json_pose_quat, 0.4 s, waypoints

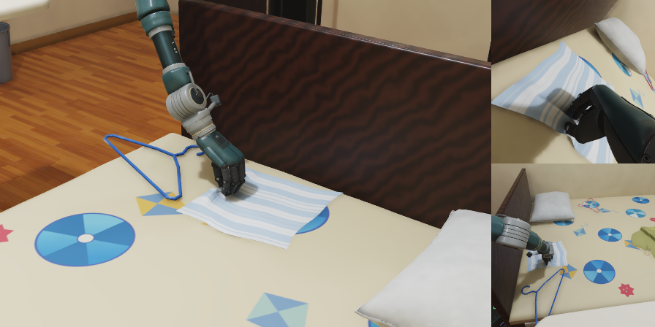R 499 -260 15, -1 -1 -100, 60 80 -1, 13, tips 15 34 124, 21 64 126, 4 60 125, -12 60 122, -28 62 109. Camera 1916 -429 805, -88 13 -46, 14 99 2
{"arm": {"position": [0.499, -0.260, 0.015], "rotation": [0.001, -0.315, -0.949, 0.005], "gripper": 0.013, "thumb": [0.015, 0.034, 0.124], "index": [0.021, 0.064, 0.126], "middle": [0.004, 0.060, 0.125], "ring": [-0.012, 0.060, 0.122], "little": [-0.028, 0.062, 0.109]}}

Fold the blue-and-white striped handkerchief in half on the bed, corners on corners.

{"arm": {"position": [0.496, -0.263, 0.011], "rotation": [0.003, -0.315, -0.949, 0.010], "gripper": 0.004, "thumb": [0.015, 0.040, 0.124], "index": [0.021, 0.066, 0.126], "middle": [0.004, 0.052, 0.125], "ring": [-0.012, 0.050, 0.122], "little": [-0.028, 0.053, 0.109]}}
